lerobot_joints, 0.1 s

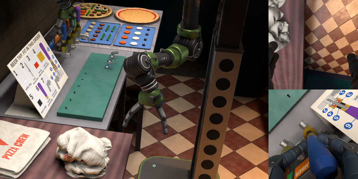R joints -6 46 39 -22 -106 -48, 695 -174 199, 11 14 -98, 60 78 18, 16, tips 0 -17 145, 12 16 146, -12 16 146. L joints 60 -12 115 -36 -110 -66, 183 516 167, 10 17 -98, -100 -1 -10, 126, tips 0 75 145, 12 -74 147, -12 -74 147. Torso joints 812. Base. Camera 107 1697 994, 9 -86 -50, -99 -14 6
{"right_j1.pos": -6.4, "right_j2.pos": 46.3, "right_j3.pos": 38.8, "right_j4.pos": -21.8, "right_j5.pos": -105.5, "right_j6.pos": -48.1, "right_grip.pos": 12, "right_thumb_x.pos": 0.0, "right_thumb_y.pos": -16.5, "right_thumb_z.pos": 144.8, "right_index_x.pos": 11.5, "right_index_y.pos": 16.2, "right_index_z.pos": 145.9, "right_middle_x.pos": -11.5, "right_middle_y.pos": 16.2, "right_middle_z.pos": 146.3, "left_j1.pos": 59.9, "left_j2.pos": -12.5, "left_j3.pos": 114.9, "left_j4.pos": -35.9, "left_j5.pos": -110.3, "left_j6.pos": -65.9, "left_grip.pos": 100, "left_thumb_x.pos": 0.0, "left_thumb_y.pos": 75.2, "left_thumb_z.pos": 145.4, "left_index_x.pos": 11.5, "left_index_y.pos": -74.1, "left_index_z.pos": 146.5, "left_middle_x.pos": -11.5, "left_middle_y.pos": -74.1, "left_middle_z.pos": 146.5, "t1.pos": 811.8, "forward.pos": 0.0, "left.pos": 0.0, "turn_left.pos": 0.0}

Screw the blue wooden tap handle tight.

{"right_j1.pos": -5.0, "right_j2.pos": 49.6, "right_j3.pos": 32.6, "right_j4.pos": -7.1, "right_j5.pos": -111.2, "right_j6.pos": -14.3, "right_grip.pos": 1, "right_thumb_x.pos": 0.0, "right_thumb_y.pos": -3.6, "right_thumb_z.pos": 139.3, "right_index_x.pos": 11.5, "right_index_y.pos": 6.4, "right_index_z.pos": 142.2, "right_middle_x.pos": -11.5, "right_middle_y.pos": 4.3, "right_middle_z.pos": 141.6, "left_j1.pos": 59.9, "left_j2.pos": -12.5, "left_j3.pos": 114.9, "left_j4.pos": -35.9, "left_j5.pos": -110.3, "left_j6.pos": -66.0, "left_grip.pos": 100, "left_thumb_x.pos": 0.0, "left_thumb_y.pos": 75.2, "left_thumb_z.pos": 145.4, "left_index_x.pos": 11.5, "left_index_y.pos": -74.1, "left_index_z.pos": 146.5, "left_middle_x.pos": -11.5, "left_middle_y.pos": -74.1, "left_middle_z.pos": 146.5, "t1.pos": 811.9, "forward.pos": -0.1, "left.pos": 0.0, "turn_left.pos": 0.0}
